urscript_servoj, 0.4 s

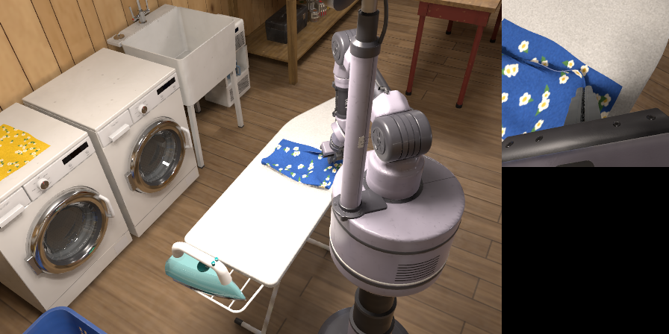R joints 0 72 113 10 -35 9, 488 -1 904, 42 -1 -91, -2 -100 0, 3. Torso joints 385. Camera -761 487 2137, 72 -10 -68, -21 -97 -8
servoj([-0.0047, 1.2554, 1.9719, 0.1787, -0.6083, 0.1587])
rq_move(249)
set_torso([0.385])

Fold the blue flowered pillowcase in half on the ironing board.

servoj([-0.0030, 1.2556, 1.9629, 0.1756, -0.5980, 0.1536])
rq_move(156)
